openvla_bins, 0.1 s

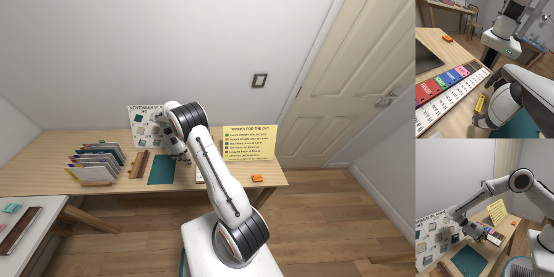R -132 113 892, 21 60 77, 39 67 -63, 58, tips 21 11 177, 22 121 178, 9 61 101, -14 57 87, -31 57 79. Base. Camera 781, 0 -69 -73

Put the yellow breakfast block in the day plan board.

128 128 128 128 128 128 112 128 128 128 128 128 128 128 128 128 128 128 129 128 128 128 128 128 128
